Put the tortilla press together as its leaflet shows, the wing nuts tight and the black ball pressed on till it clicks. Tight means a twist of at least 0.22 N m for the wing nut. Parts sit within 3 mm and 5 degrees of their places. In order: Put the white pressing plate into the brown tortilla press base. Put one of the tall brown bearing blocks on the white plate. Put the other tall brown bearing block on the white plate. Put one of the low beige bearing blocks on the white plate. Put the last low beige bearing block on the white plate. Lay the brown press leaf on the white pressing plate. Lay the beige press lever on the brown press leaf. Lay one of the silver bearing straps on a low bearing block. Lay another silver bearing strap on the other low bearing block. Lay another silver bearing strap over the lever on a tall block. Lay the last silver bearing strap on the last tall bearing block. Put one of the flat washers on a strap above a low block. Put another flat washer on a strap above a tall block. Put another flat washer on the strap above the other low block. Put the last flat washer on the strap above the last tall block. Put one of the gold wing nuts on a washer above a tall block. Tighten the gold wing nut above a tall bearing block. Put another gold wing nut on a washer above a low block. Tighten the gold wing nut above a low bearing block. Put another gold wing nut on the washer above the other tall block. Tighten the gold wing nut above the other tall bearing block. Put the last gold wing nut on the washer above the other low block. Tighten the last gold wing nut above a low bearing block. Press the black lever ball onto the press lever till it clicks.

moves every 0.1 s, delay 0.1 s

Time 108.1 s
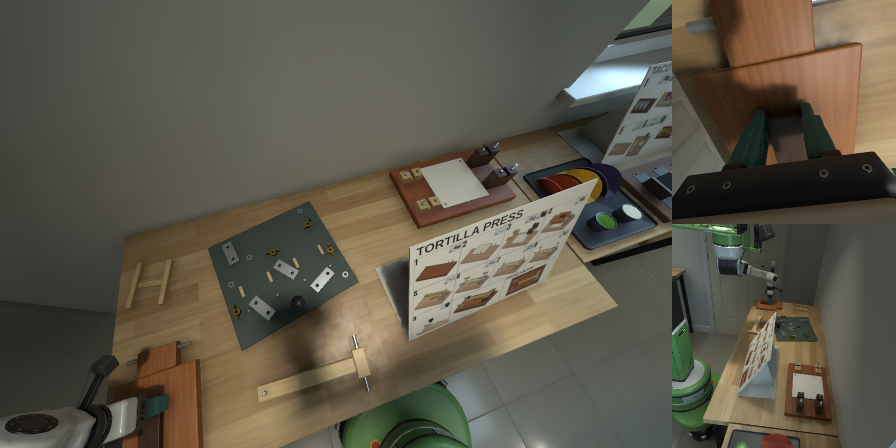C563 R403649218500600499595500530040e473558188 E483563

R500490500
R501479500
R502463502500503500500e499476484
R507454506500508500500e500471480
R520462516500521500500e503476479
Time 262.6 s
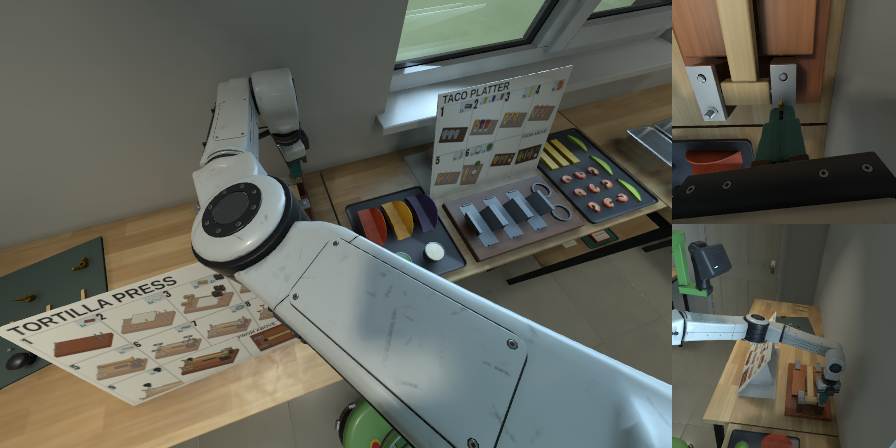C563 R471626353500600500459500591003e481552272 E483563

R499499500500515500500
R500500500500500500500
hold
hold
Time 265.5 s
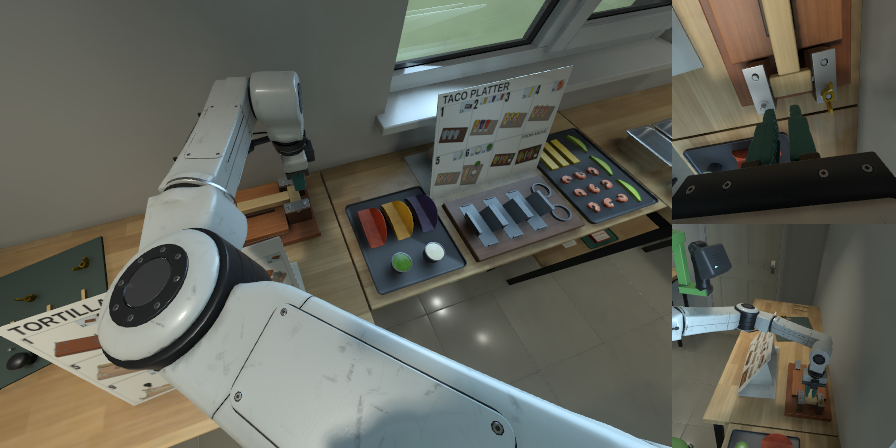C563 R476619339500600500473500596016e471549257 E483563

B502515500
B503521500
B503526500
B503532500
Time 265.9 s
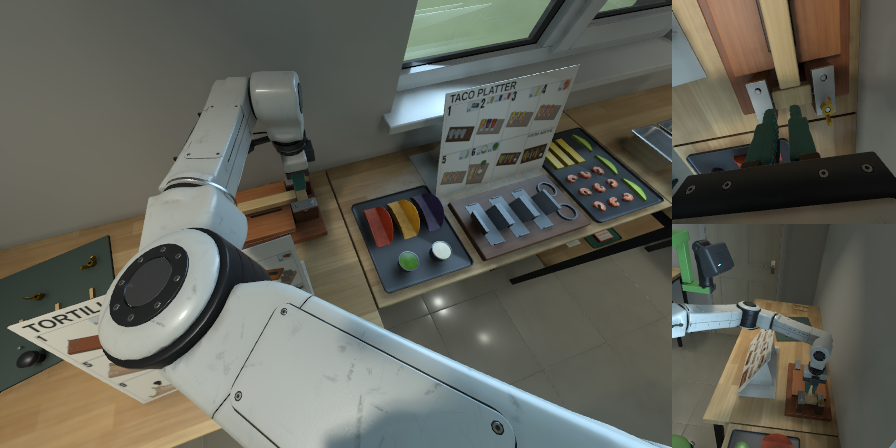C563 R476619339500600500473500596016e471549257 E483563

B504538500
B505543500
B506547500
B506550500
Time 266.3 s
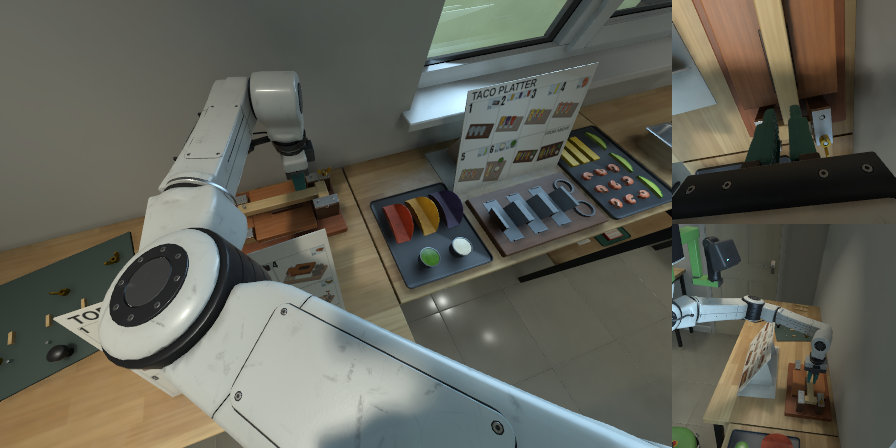C563 R476619339500600500473500596016e471549257 E483563

B506554501
B507557501
B507559500
B507561500
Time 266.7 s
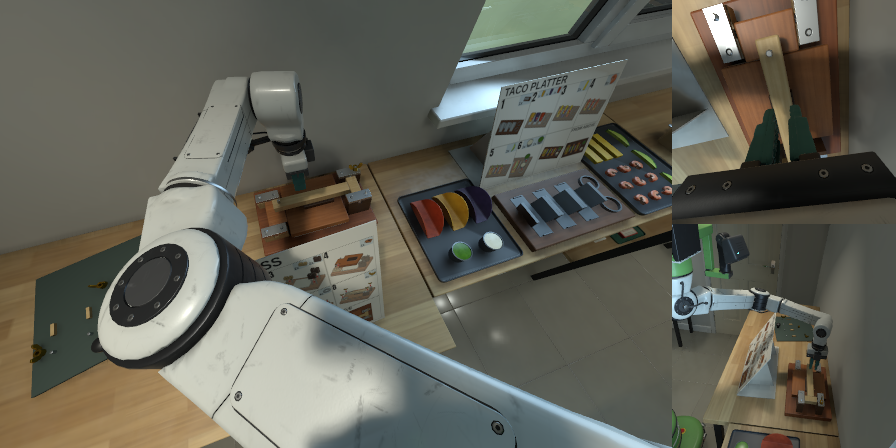C563 R476619339500600500473500596016e471549257 E483563

B507562500
B507562500
B507561500
B507560501
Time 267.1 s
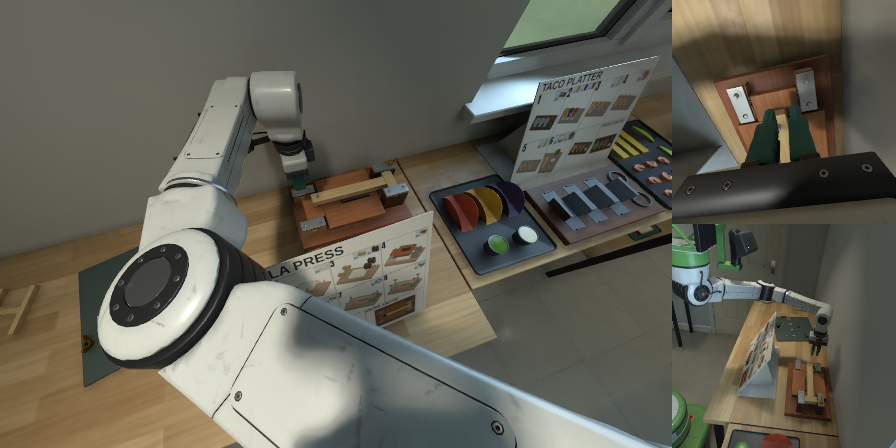C563 R476619339500600500473500596016e471549257 E483563

B507558501
B506556500
B506553500
B506549500
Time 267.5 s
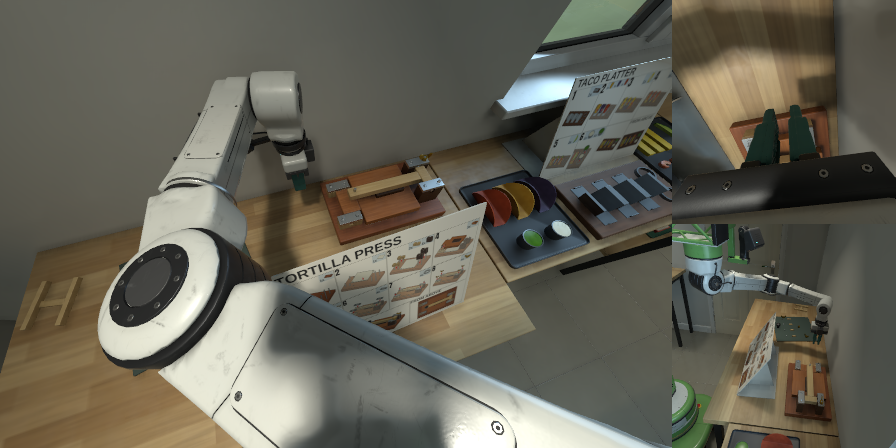C563 R476619339500600500473500596016e471549257 E483563

B505545500
B505541500
B504536501
B503530501
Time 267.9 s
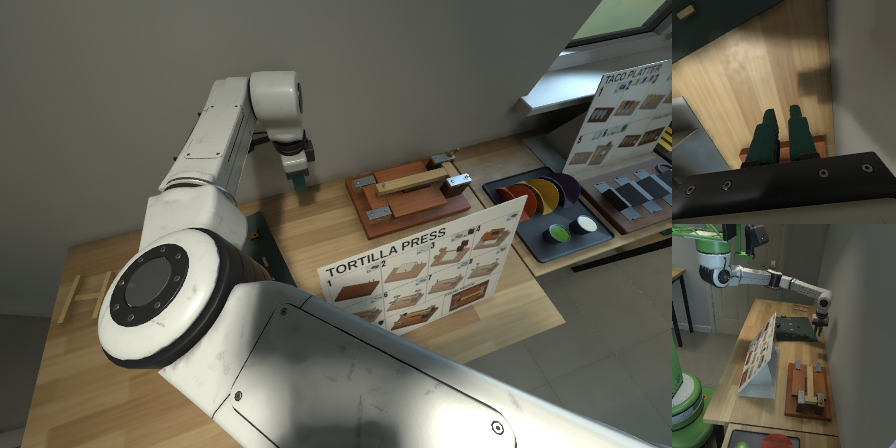C563 R476619339500600500473500596016e471549257 E483563

B503524500
B502518500
B501512500
B501506500
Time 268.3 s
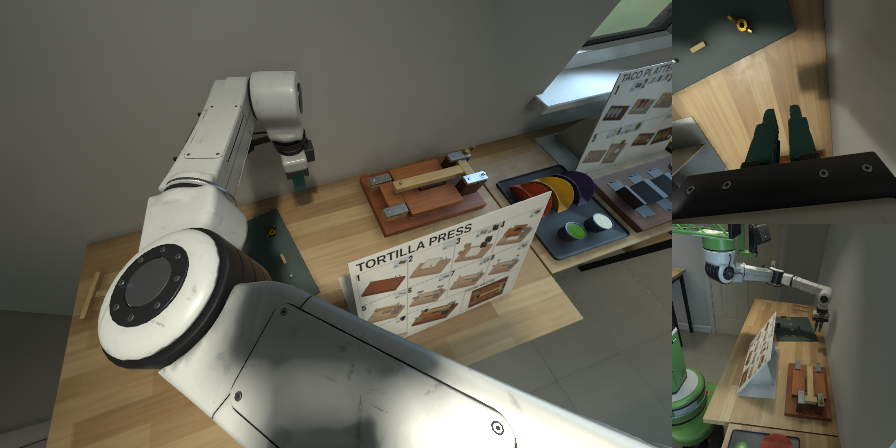C563 R476619339500600500473500596016e472549257 E483563

hold
hold
hold
hold
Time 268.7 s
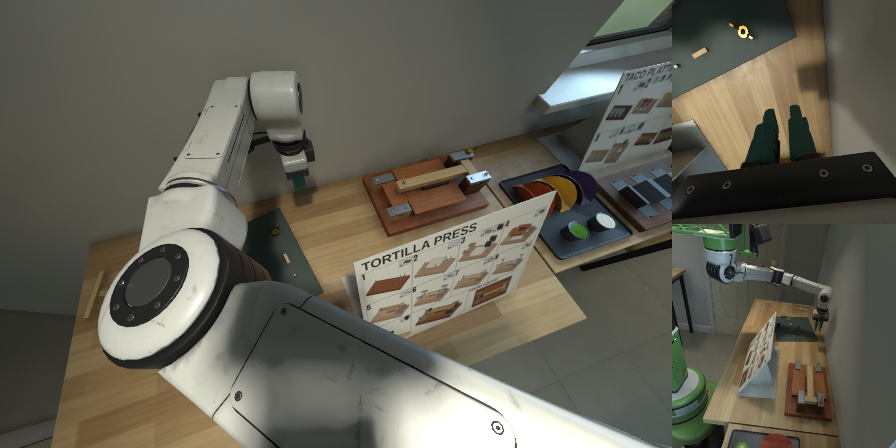C563 R476619339500600500473500596016e471549257 E483563

hold
R495503495500494500500
R489507490500487500500
R482512484500479500500
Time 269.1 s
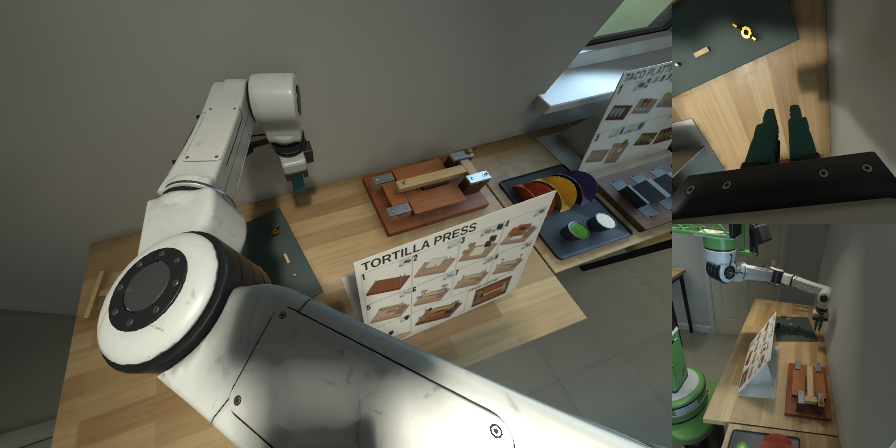C563 R474620337500600500467500594016e471550256 E483563

R477515479500473500500
R471519474500467500500
R469521472500465500500e496511475
R471521474500466500500
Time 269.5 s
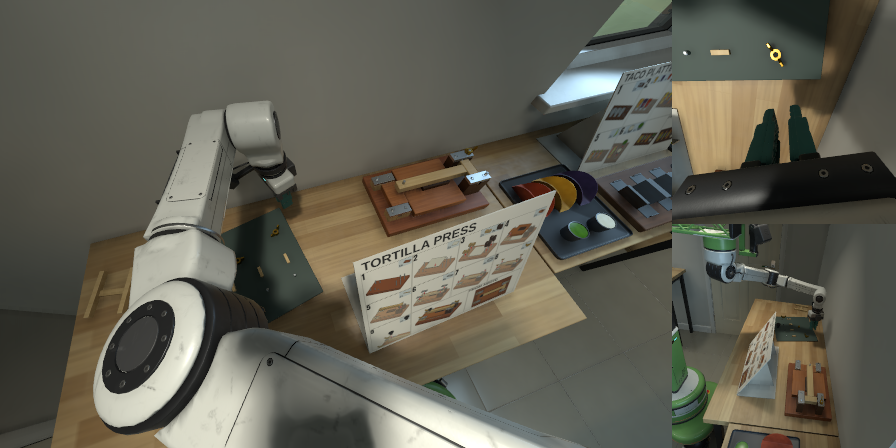C563 R464627328500600500432500573016e470555248 E483563

R475521477500471500500
R484521485500481500500
R492522492500490501500
R498518498
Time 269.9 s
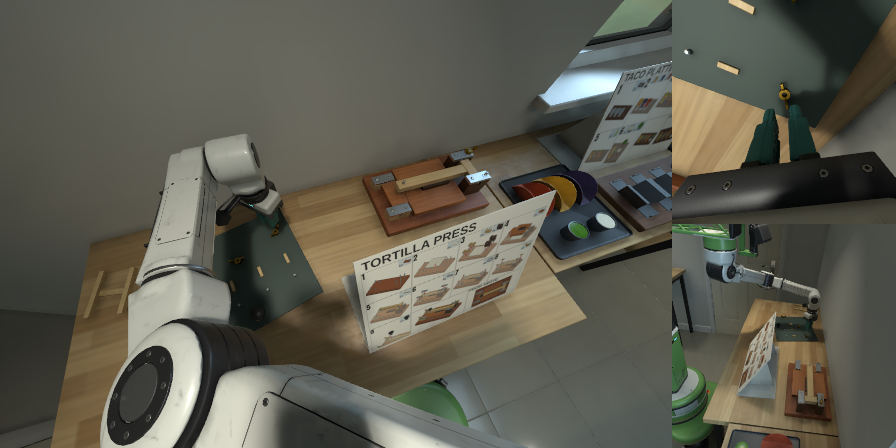C563 R455636320500600500410500544016e470560241 E483563

R500513499
hold
R500501500
hold
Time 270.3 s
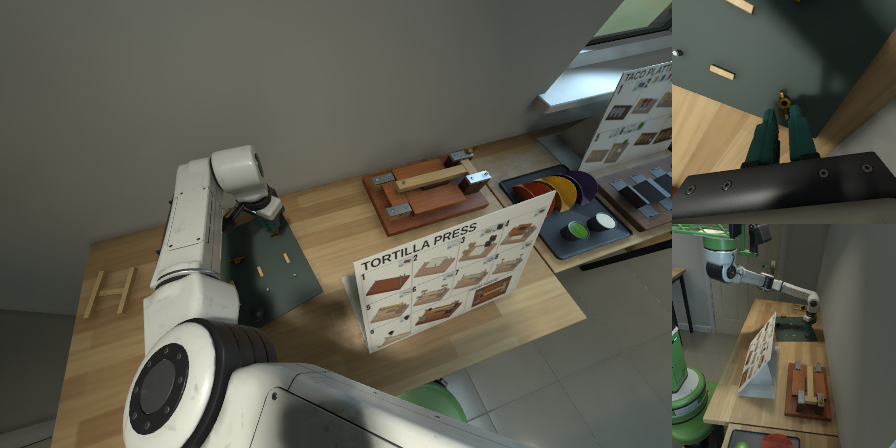C563 R455641320499600500410499543016e471562241 E483563

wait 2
R500506500
R500513500500501499500
R501517500
R500517501
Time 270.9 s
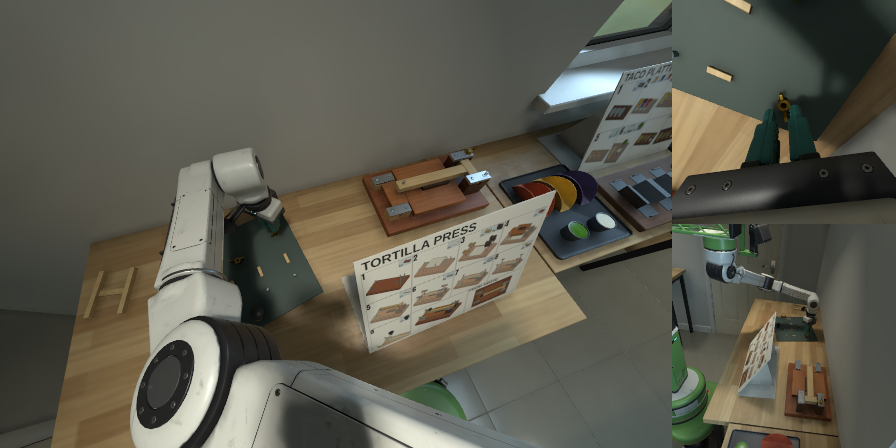C563 R455643320500600500410500543016e472564241 E483563

R500514500
R500510500e502501503
R500505500
hold
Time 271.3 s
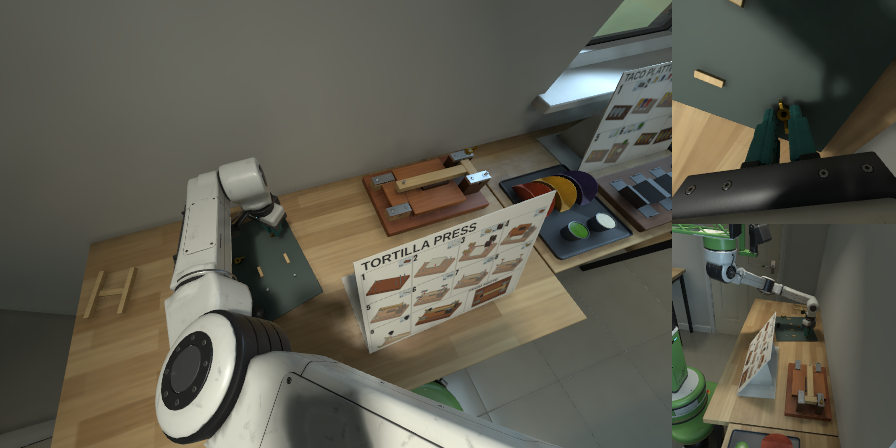C563 R455650320501600500410500544016e473566243 E483563

hold
R500499500500500500484
hold
hold
hold
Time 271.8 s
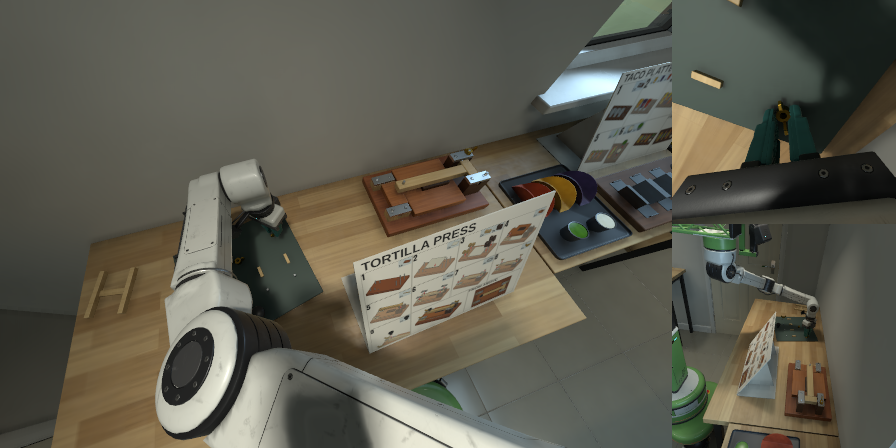C563 R455650320500600500410500544016e473566243 E483563

hold
hold
hold
hold
R501490500
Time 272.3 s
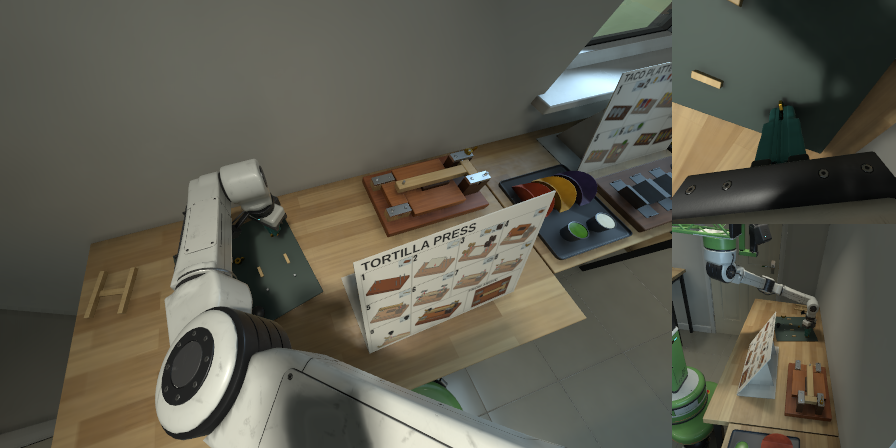C563 R455650320500600500410500544003e473566243 E483563

R502480500
R506469500
R514465502
R530471506
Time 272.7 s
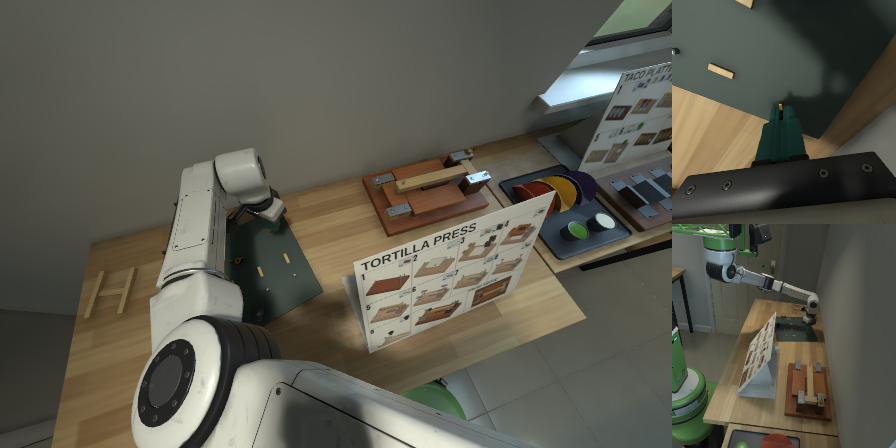C563 R456641320500600500410500544003e471563241 E483563

R545484508e498495502
R553492509e501499507
R554493509e503502510
R554494509e505504513
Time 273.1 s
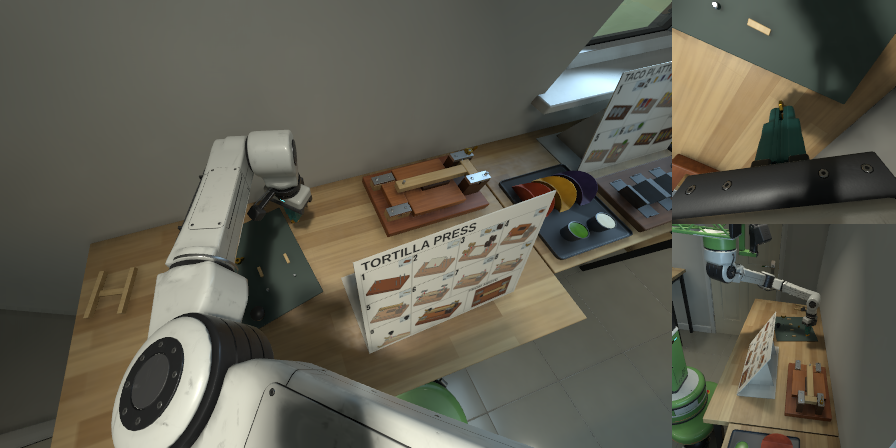C563 R475634324500600500410500544003e470561242 E483563

R553495509e506504516
R553494509e508505518
R554494509e509504521
R554494510e510503524
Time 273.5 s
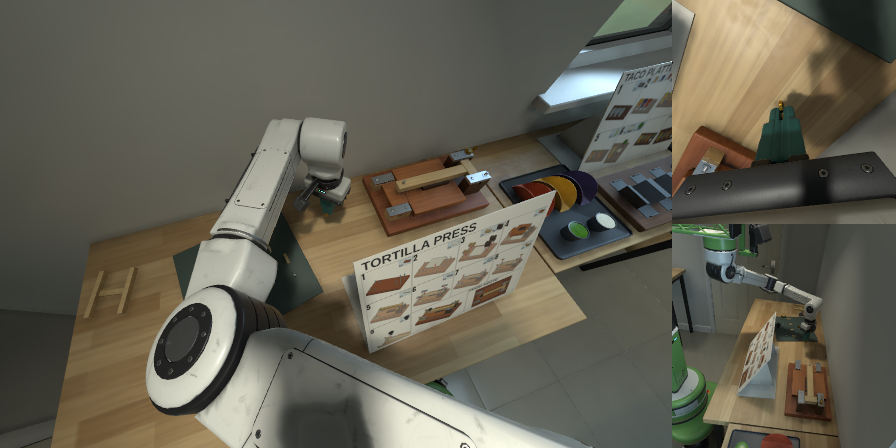C563 R498631327500600500410500544003e473562248 E483563

R553494509
R553494509
R553494509
R552494509e518502530
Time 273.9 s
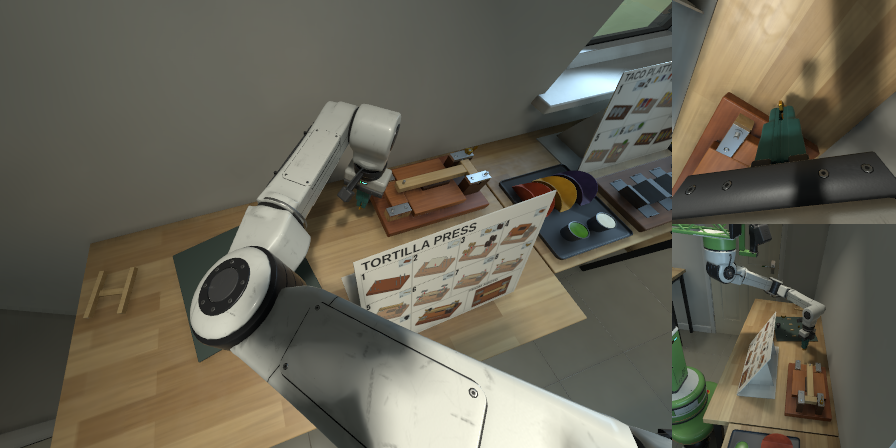C563 R520629331500600500410500544003e478564258 E483563

R548494509e518500529
R540497507
R530501505
R517506503
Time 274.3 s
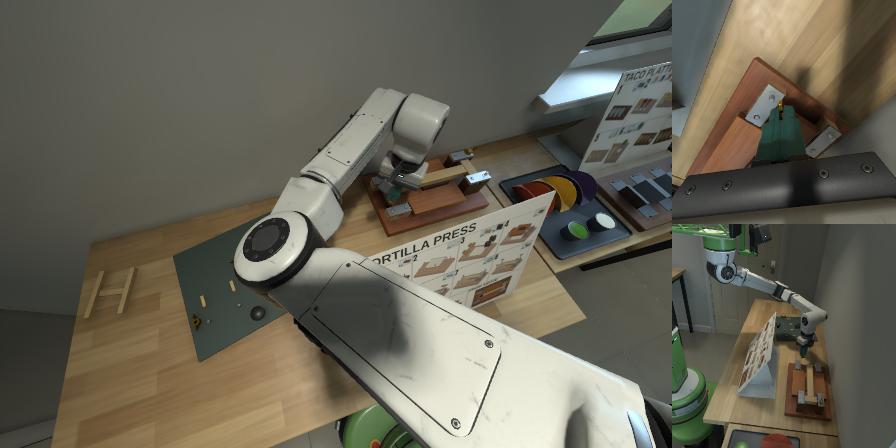C563 R539628335500600500410500544003e485565270 E483563

R506509501
R501507500
hold
hold
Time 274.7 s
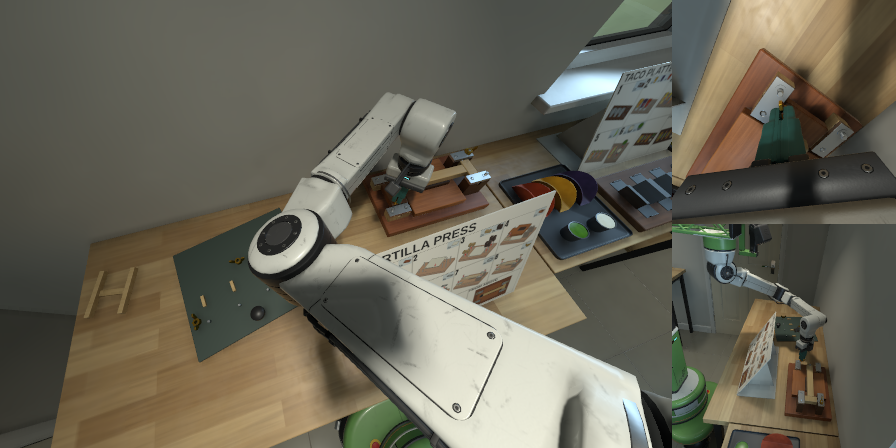C563 R542630335500600500410500544003e488567272 E483563

hold
R498500494
R496501489
R495502488
R496501491
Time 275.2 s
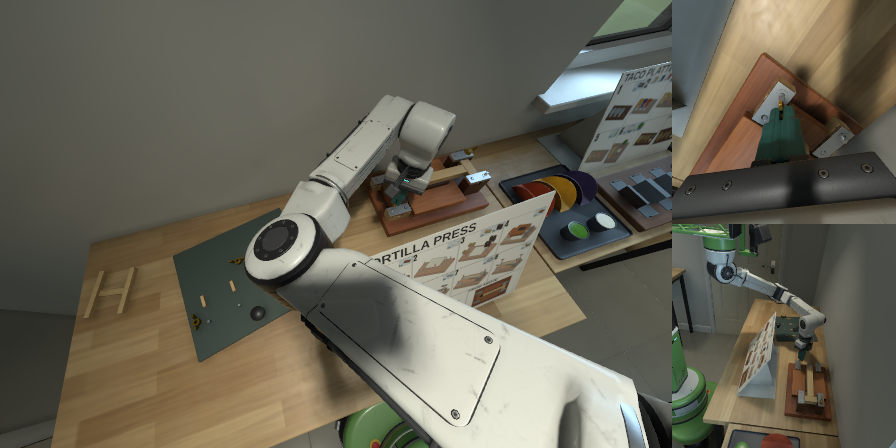C563 R541631333500600500410500544003e487568270 E483563

R498500495
hold
R500500500
hold
